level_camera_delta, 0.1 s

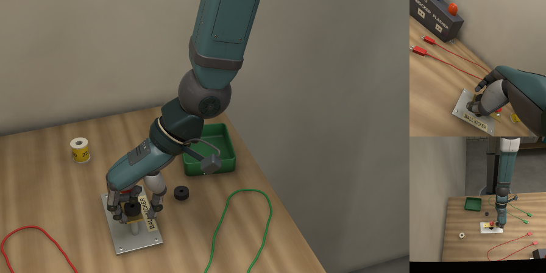R -112 636 626, -1 100 0, -98 0 -20, 17, tips 15 24 124, 15 70 125, 6 44 75. Base. Camera 1567, 0 61 79, 100 1 0

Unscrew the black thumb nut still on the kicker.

R477500507500503500499t500500500i500498499m500500500 B500500500
